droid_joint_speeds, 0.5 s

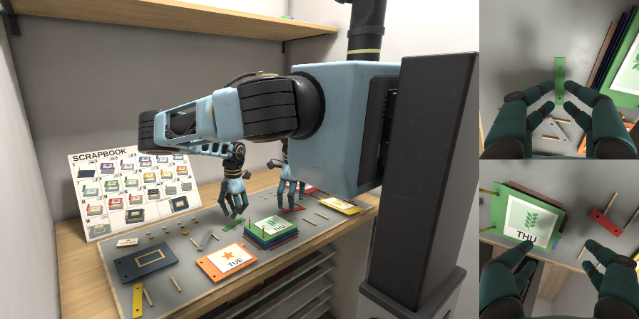R joints 76 37 -102 129 -112 82 -18, 298 -81 113, 0 0 -100, 39 -92 0, 75, tips 19 -45 131, 19 46 131, -19 45 131, -19 -45 131. L joints 77 26 -105 96 -105 71 -93, 428 67 62, 0 0 -100, -97 -23 0, 13, tips 19 15 131, 19 -15 131, -19 -15 131, -19 15 131. Torso joints 746. Base. Camera -256 520 501, 78 -55 -29, -58 -81 -1

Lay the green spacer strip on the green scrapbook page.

[0.00, 0.00, 0.00, 0.00, 0.00, 0.00, 0.00, 0.33, 0.000, 0.000, 0.000, 0.000, 0.000, 0.000, 0.000, 0.000, 0.000, 0.000, 0.000, 0.000, -0.09, -0.05, -0.05, -0.11, -0.07, -0.09, -0.02, 0.88, 0.000, 0.000, 0.000, 0.000, 0.000, 0.000, 0.000, 0.000, 0.000, 0.000, 0.000, 0.000, 0.000, 0.000, 0.000, 0.000]
